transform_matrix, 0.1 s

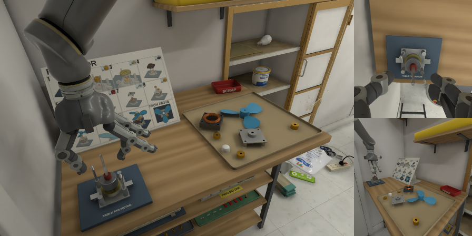R 543 491 135, 0 0 -100, 0 -100 0, 70, tips 0 -49 176, 30 123 158, 0 45 178, -30 119 162. Base. Camera 117 463 488, 78 -32 -55, -41 -91 -5
matrix: 1.000 0.004 -0.001 0.543 0.004 -1.000 -0.001 0.491 -0.001 0.001 -1.000 0.135; gripper: 0.070; thumb: 0.000 -0.049 0.176; index: 0.030 0.123 0.158; middle: 0.000 0.045 0.178; ring: -0.030 0.119 0.162
base: 0.000 0.000 0.000

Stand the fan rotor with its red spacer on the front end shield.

matrix: 1.000 0.003 0.001 0.544 0.003 -1.000 0.001 0.492 0.001 -0.001 -1.000 0.101; gripper: 0.062; thumb: 0.000 -0.044 0.176; index: 0.030 0.125 0.157; middle: 0.000 0.040 0.178; ring: -0.030 0.125 0.156
